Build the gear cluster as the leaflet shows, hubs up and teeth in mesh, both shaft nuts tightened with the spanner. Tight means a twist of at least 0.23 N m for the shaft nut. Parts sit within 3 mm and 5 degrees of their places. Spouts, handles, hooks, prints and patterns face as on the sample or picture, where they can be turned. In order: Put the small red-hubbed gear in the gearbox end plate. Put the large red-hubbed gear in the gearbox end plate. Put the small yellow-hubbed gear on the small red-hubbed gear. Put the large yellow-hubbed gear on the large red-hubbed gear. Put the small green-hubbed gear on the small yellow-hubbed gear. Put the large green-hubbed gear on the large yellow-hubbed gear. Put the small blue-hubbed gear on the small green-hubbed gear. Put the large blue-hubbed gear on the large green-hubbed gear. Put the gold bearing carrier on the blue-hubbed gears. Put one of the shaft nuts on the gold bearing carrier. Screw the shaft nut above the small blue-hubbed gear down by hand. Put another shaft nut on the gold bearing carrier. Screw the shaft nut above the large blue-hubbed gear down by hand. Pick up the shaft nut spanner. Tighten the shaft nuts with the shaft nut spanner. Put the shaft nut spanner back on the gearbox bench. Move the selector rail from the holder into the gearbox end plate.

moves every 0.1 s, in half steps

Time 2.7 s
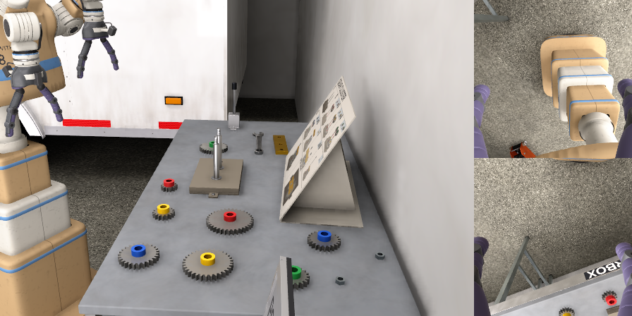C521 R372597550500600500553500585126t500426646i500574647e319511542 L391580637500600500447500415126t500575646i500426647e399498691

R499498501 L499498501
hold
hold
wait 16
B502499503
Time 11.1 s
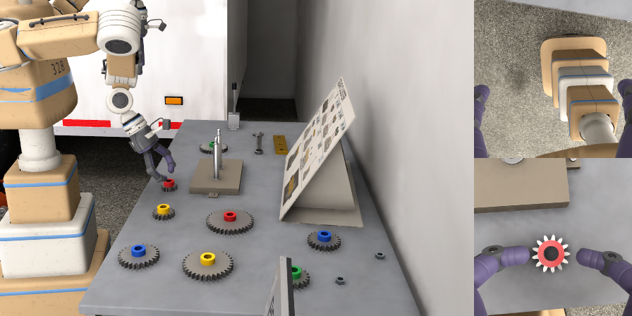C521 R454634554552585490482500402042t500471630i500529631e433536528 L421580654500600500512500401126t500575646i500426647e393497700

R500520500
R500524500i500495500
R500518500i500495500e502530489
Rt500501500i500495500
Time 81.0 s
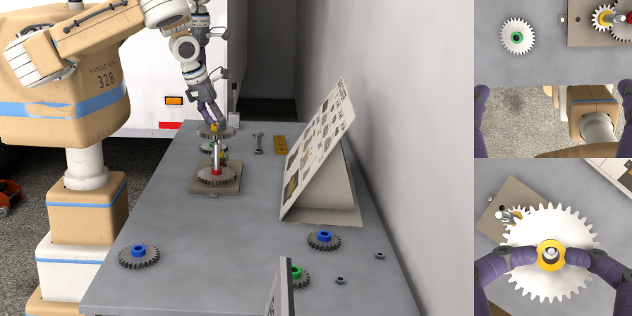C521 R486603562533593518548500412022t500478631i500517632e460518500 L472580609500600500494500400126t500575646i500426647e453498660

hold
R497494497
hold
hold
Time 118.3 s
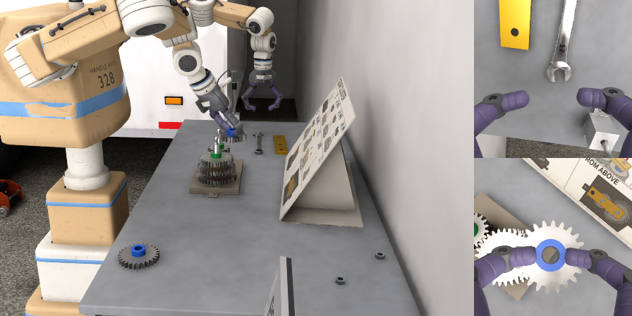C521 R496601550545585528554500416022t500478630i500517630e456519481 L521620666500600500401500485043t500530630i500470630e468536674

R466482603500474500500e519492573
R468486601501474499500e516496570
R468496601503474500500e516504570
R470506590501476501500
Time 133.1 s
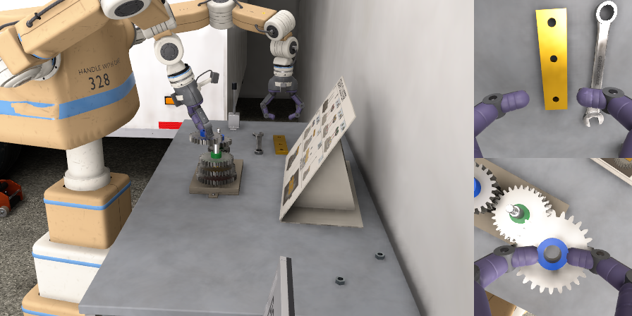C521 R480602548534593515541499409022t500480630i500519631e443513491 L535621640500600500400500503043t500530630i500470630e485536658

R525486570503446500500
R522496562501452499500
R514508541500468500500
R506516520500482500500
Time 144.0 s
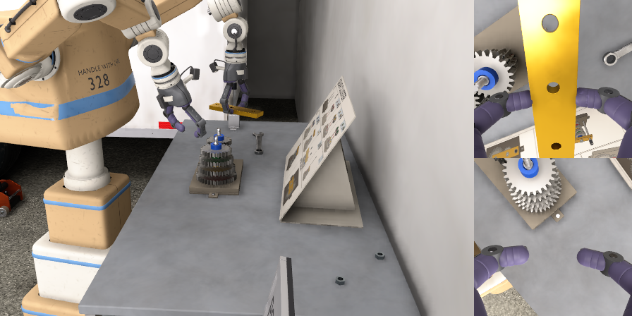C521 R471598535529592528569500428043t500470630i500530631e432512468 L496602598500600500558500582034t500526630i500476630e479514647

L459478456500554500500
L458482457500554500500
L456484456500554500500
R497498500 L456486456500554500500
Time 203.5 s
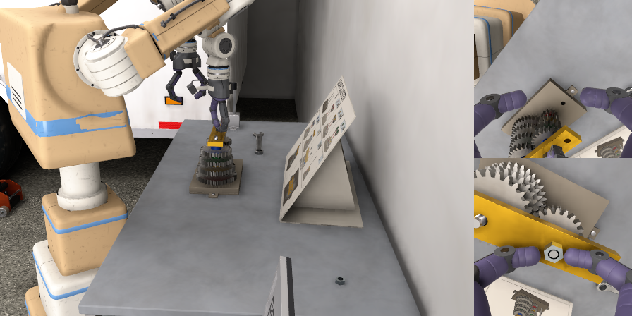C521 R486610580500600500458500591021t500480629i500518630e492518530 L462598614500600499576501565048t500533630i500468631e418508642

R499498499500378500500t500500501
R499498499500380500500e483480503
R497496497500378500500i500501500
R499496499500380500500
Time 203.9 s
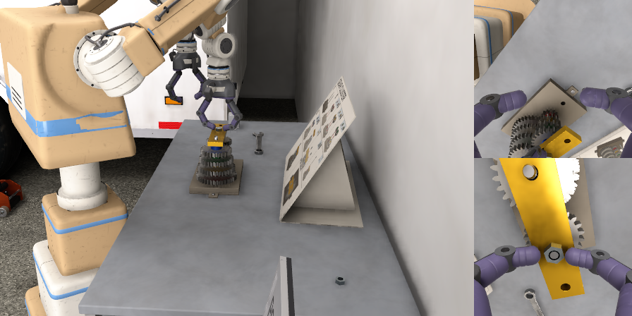C521 R486610580500600500403500525022t500480630i500519631e488513530 L462598614500600499576501565048t500533630i500468631e418508642

R499496499501380501500e482480505
R499498499501382501500
R497498497500380500500e490492505
R499498499501380499500e497502503
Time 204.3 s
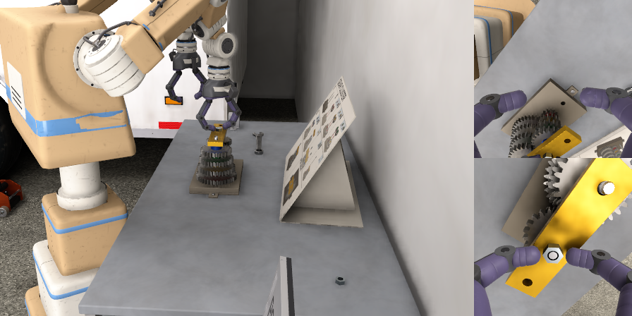C521 R486610580500600500418500443022t500480630i500519631e485509531 L462598614500600499576501565048t500533630i500468631e418508642

R499498499500380500500e499502501
R499496499500378500500e500504503
R499496499500378500500e503504503
R499498499500382500500
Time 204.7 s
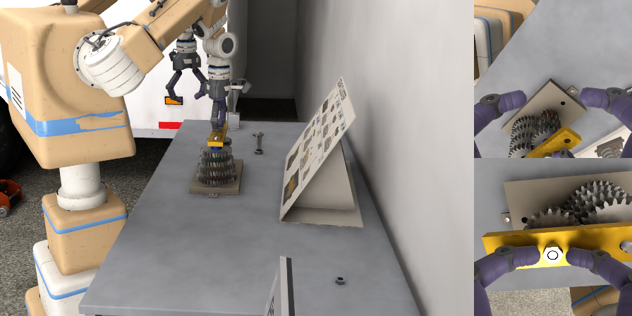C521 R486610580499600500492500400022t500480630i500519631e485509531 L462598614500600499576500565048t500533630i500468631e418508642

R499498499500380500500e500504503
R497498497501380499500e503506500
R497498497500380500500e501504501
R499496499500378500500e500502503
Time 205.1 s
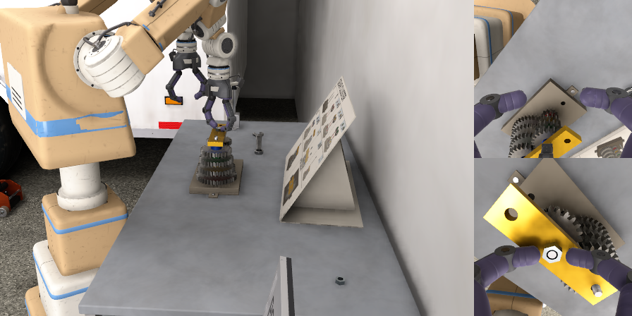C521 R486610580500600499571499430022t500480630i500519631e484509531 L462598614500600499576500565048t500533630i500468631e418508642

R499498499500380500500e503504503
R499498499500382500500
R499498499500388500500
R499498499500426500500
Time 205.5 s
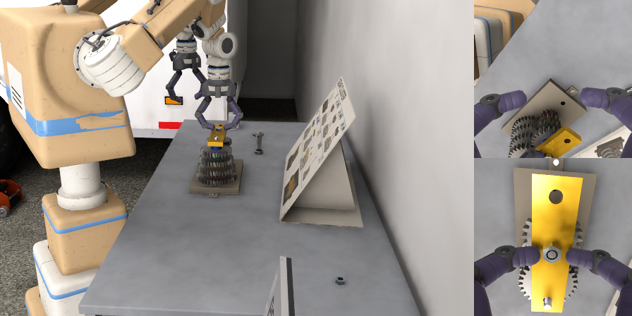C521 R486610580500600499600500503022t500480630i500519631e483508532 L462598614500600499576501565048t500533630i500468631e418508642

hold
hold
hold
R497496497t500505500i500495500
hold
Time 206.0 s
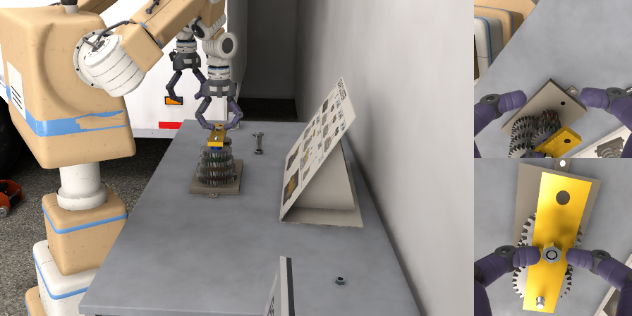C521 R486610580500600499600500508020t500482630i500518631e482508532 L462598614500600499576501565048t500533630i500468631e418508642

Rt500504500i500495500
R499498499500504500500t500498500i500495500
R499498499500514500500t500499500i500499500
R499498499500528500500t500501498i500497498
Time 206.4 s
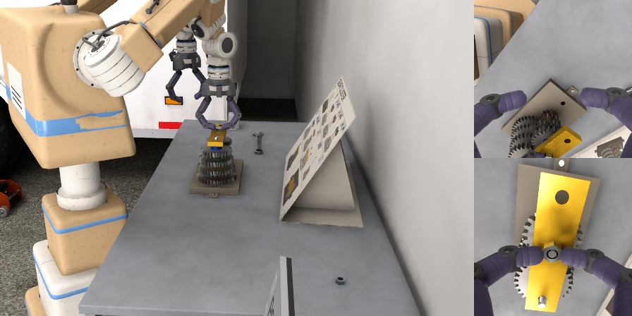C521 R486610580500600499600500504014t500483630i500514631e482508532 L462598614500600499576501565048t500533630i500468631e418508642

R499498499500562500500t500504498i500494496
R497498497500594500500t500504498i500493496
R497498497500610500500i500494497
R499498499501612499500t500504499i500492497
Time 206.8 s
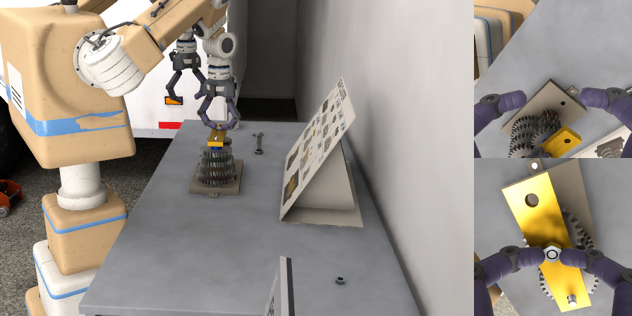C521 R486610580500600499585500448012t500485629i500514630e486511531 L462598614500600499576501565048t500533630i500468631e418508642

R499498499501614499500
R499500499500616500500t500505498
R499500499500616500500i500492496
R499500499500614500500
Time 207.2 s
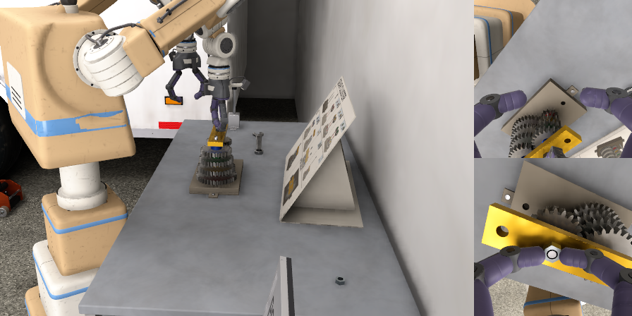C521 R486610580500600500519500402012t500485629i500513630e490515529 L462598613500600499576500565048t500533630i500468631e418508642

R499500499500612500500
R499500499500614500500
R499500499500614500500
R499500499500614500500
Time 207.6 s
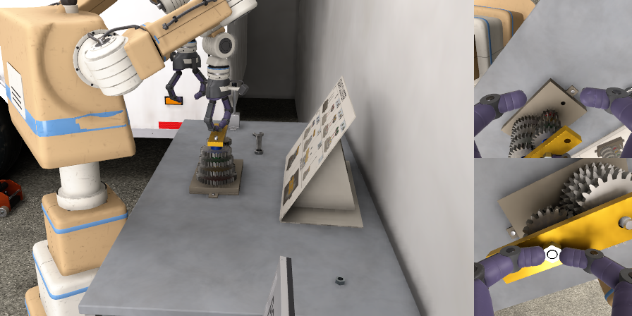C521 R486610580500600500441500419012t500485629i500514630e494520529 L462598614500600499576501565048t500533630i500468631e418508642

R500500500500614500500e503512503
R501500499500614500500e499504504
R500500497500614500500e497500503
R500500497500614500500e499502504
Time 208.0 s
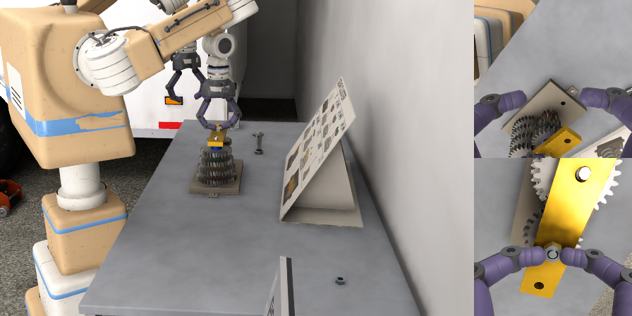C521 R486610580500600501401500489012t500485629i500514630e494522529 L462598614500600499576500565048t500533630i500468631e418508642

R500500497500612500500e499502504
R500500497500614500500e499504504
R500500497500612500500e496500504
R500500497500616500500
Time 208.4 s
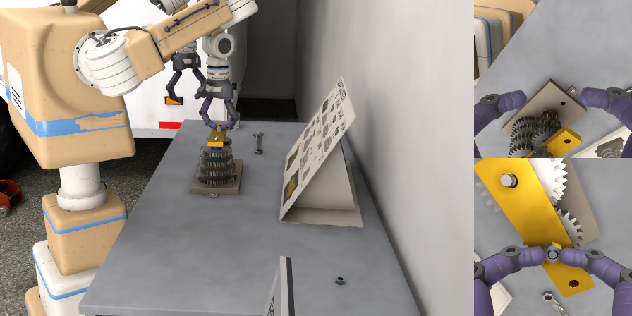C521 R486610580500600500424500565012t500485629i500514630e494521529 L462598614500600499576501565048t500533630i500468631e418508642

R500500497500614500500e497500503
R500500497500612500500
R500500497500614500500e497498503
R500500497500616500500
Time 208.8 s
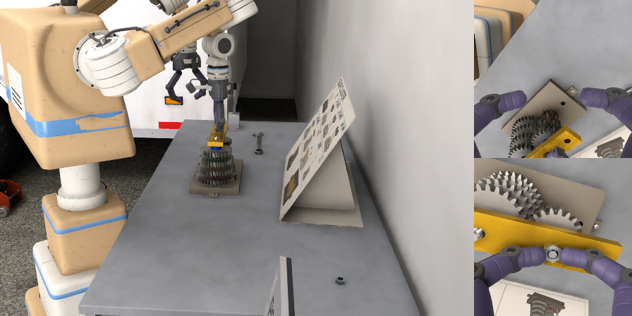C521 R486610580500600500497500600012t500485629i500514630e494522529 L462598614500600499576501565048t500533630i500468630e418508642

R500500497500612500500e504510501
R500500497500608500500e501504501
R500500497500570500500
hold
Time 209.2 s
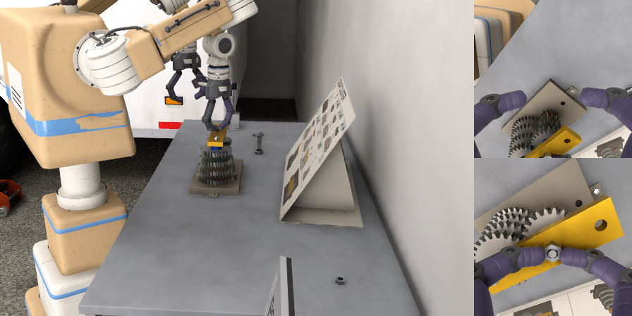C521 R486610580500600499561500579012t500485629i500514630e494522530 L462598614500600499576500565048t500533630i500468631e418508642

R497500497501504499500
hold
R499500499500500500500
hold
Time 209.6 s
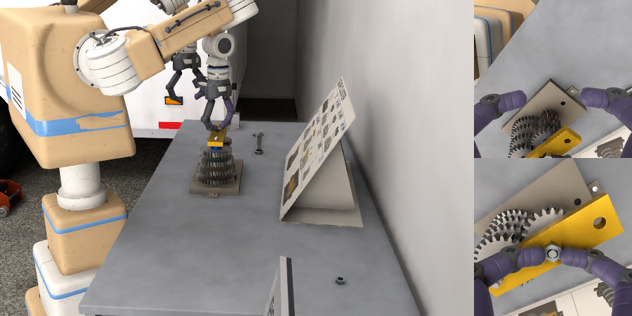C521 R486610580501600500563500578012t500485629i500514630e494522530 L462598614500600499576501565048t500533630i500468631e418508642

hold
Rt500503499i500493497
Rt500501500i500498499
Rt500499500i500501500
Rt500497500i500503500
Rt500494500i500506500
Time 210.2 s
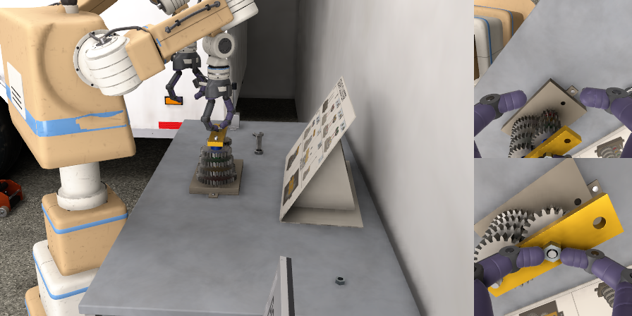C521 R486610580500600500563500578014t500484629i500515630e494522530 L462598614500600499576501565048t500533630i500468631e418508642

Rt500492500i500509500
Rt500496500i500506500
Ri500503500
hold
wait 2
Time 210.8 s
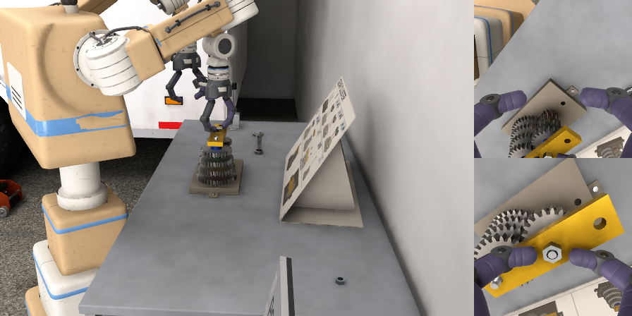C521 R486610580500600500563500578028t500477629i500522630e494522530 L462598614500600499576501565048t500533630i500468631e418508642

hold
R498494496
R498476496
R501456490500502500500
R513444466500512500500e504462463
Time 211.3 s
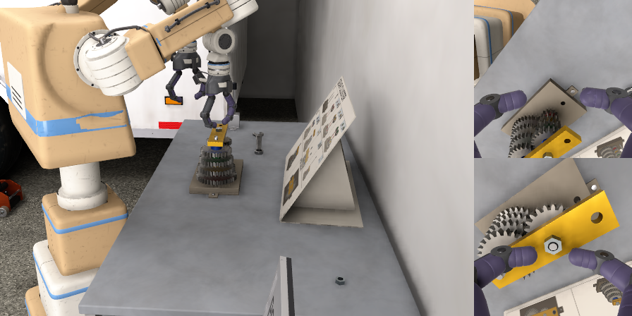C521 R487606579500600500563500578028t500477629i500522630e494520528 L462598614500600499576501565048t500533630i500468631e418508642

R526444437500520500500e512450435
R540460411500524500500e523462414
R545480400500526500500e532484404
R546498395499526501500e534502403
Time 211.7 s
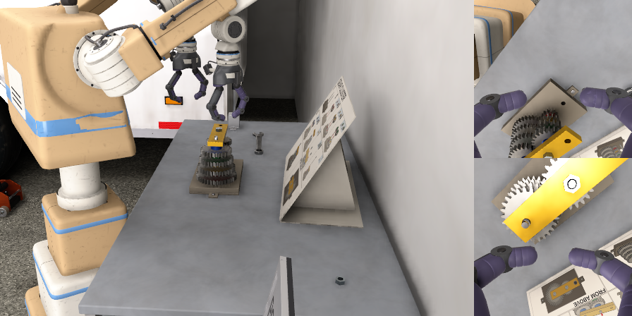C521 R494598563501600500575499567028t500477629i500522630e498512511 L462598613500600499576501565048t500533630i500468631e418508642

R548504397499524501500
R548508397499524499500e520506406
R544510401499524499500e507500411
R544514401500526500500e503508412
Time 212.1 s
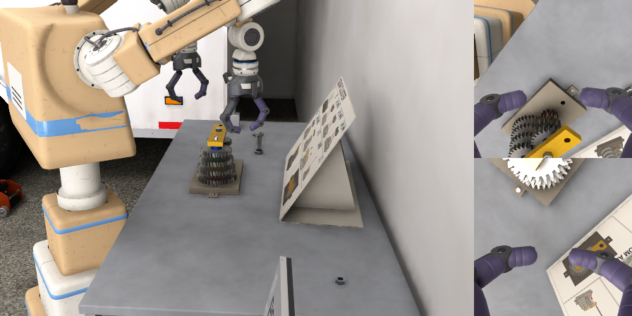C521 R505600542501600500585499552028t500477629i500522630e503513490 L462598613500600499576500565048t500533630i500468631e418508642

R545516400499526501500e503520412
R545518397497526500500e500526415
R544518401499524499500e495528421
R542518402499524499500
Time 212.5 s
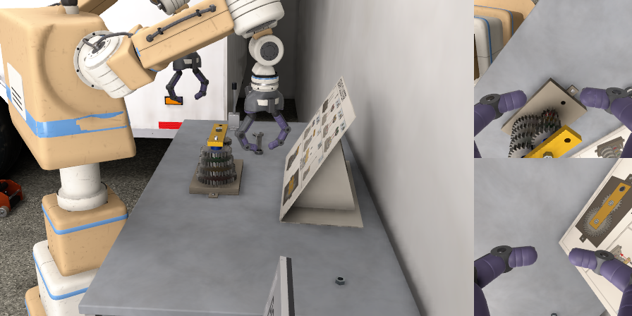C521 R515604520500600500593500536028t500477629i500522630e502518470 L463598613500600499576501565048t500533630i500468630e418508642

R545520402499524499500
R544520404499524499500
R545522402499526499500
R544524401499526499500e483530451
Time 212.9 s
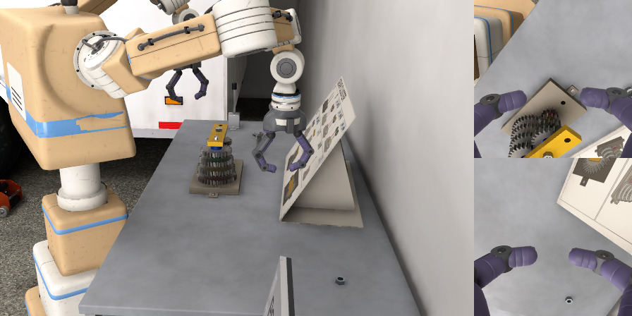C521 R524609500500600501598500518028t500477629i500522630e499526455 L462598613500600499576500565048t500533630i500468631e418508642

R544526401499524499500e483532457
R545524402497524497500
R544528404499526499500
R544530404499526499500
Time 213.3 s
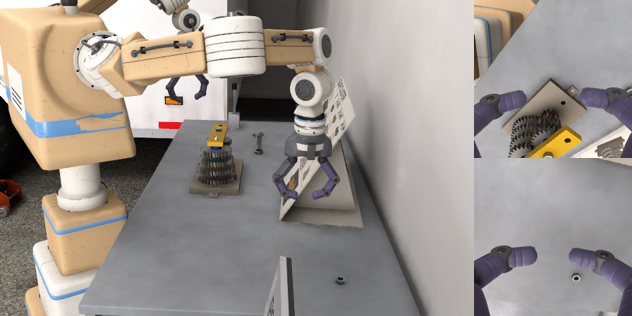C521 R534616479499600501600501500028t500477629i500522630e495533445 L462598613500600499576500565048t500533630i500468631e418508642

R545534405497524497500
R544540407497524497500
R543544414497524497500
R537554425498524496500e516534512
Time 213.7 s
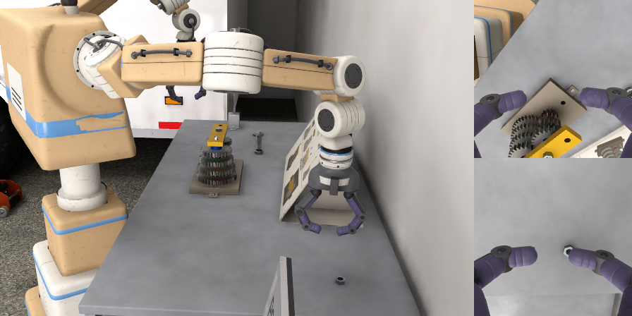C521 R543625459499600501598501482028t500477629i500522630e495539444 L462598613500600499576500565048t500533630i500468631e418508642

R531562438498522496500e519542518
R519558460499516499500e522540521
R509542484499508499500
R503520500
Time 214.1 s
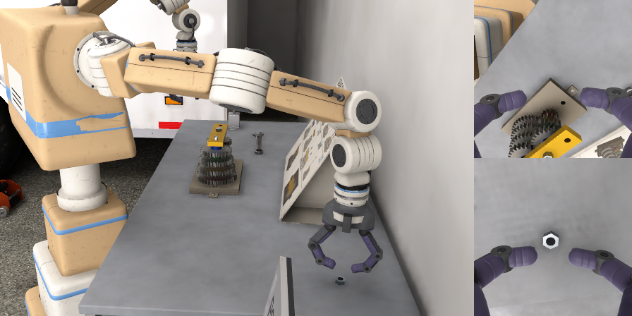C521 R548637449499600500595501470028t500477629i500522630e498546447 L463598613500600499576500565048t500533630i500468630e417508642

hold
hold
hold
hold
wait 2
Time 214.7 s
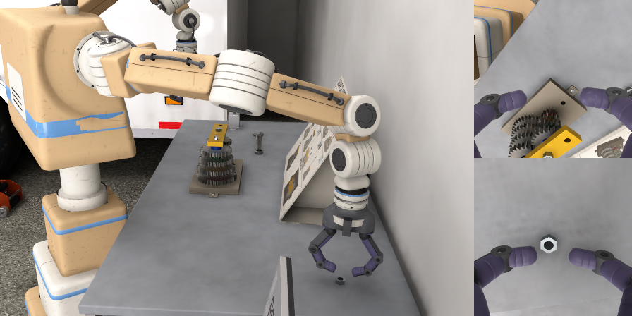C521 R548638450500600500595500470028t500477629i500522630e498547447 L462598613500600499576501565048t500533630i500468631e418508642

R496496504
hold
hold
hold
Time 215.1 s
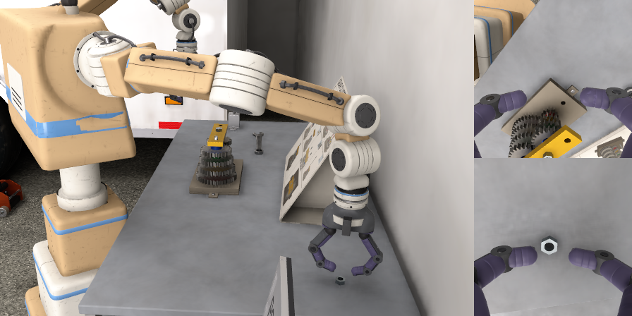C521 R548638450500600500595500470028t500477629i500522630e498547447 L462598613500600499576501565048t500533630i500468631e418508642

R492508500501502499500
R487520499
R490524499500502500500
R494520500
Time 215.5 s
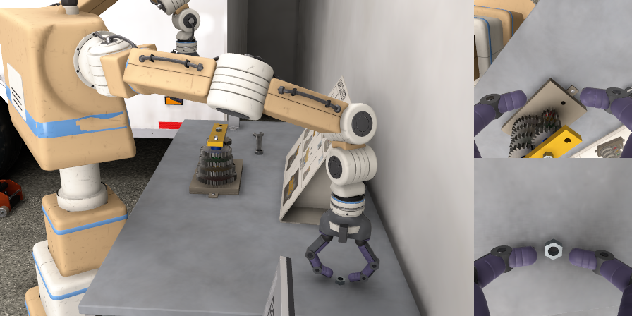C521 R547642450500600500595500469028t500477629i500522630e498548446 L462598613500600499576500565048t500533630i500468631e418508642

R496510502
hold
R497498500t500500501i500500501
hold
hold
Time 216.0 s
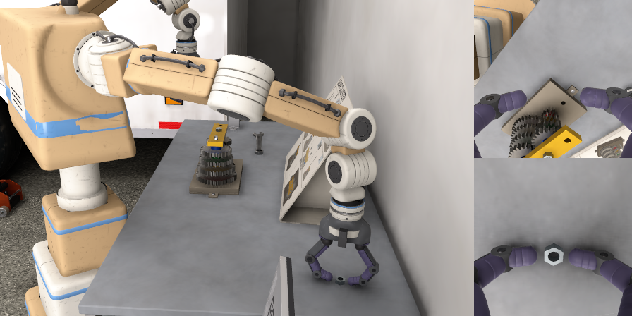C521 R547644450500600500595500469027t500478630i500522630e498549447 L462598613500600499576500565048t500533630i500468631e418508642

Rt500505501i500496501
hold
Rt500504500i500496500
Rt500502500i500495500
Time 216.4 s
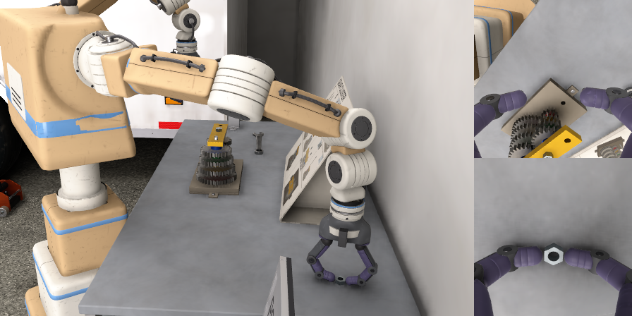C521 R547644450500600500595500469019t500482630i500518630e498549447 L462598613500600499576501565048t500533630i500468631e418508642

Rt500502500
Rt500502501i500496501
Rt500503501i500496501
Rt500500499i500498499
Rt500502498i500494497
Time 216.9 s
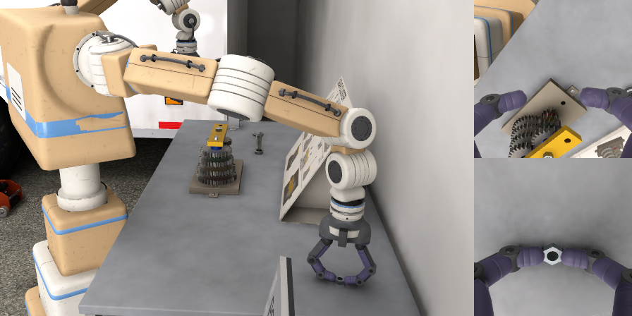C521 R547644450500600500595500469014t500484629i500514630e498549447 L462598613500600499576500565048t500533630i500468631e418508642

Rt500504497i500491495
Ri500492496
Rt500506498i500491497
hold
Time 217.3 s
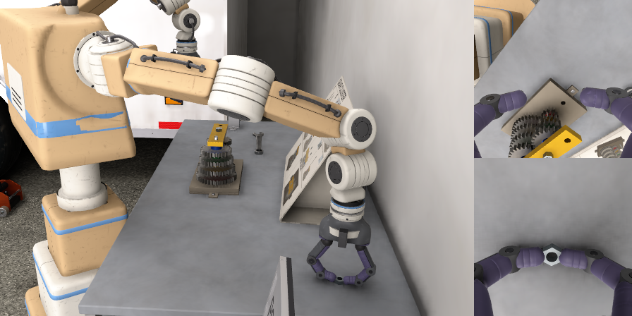C521 R547644450500600500595500469012t500484629i500513629e498549447 L462598613500600499576500565048t500533630i500468631e418508642

hold
hold
R496488502
R496478502500498500500
R495470506500488500500
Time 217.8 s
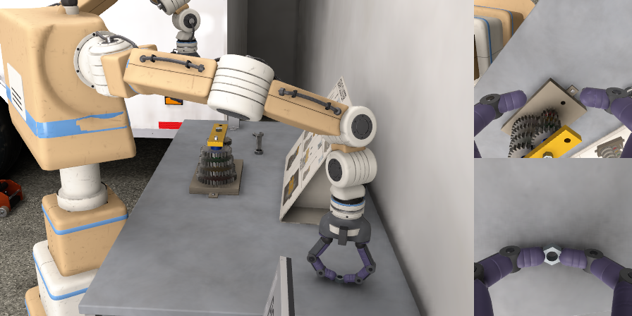C521 R547642450500600500595500469012t500485629i500513630e498548446 L463598613500600499576501565048t500533630i500468631e418508642

R491470513500474500500
R486470520500460500500
R484470523500450500500
R482472527500444500500
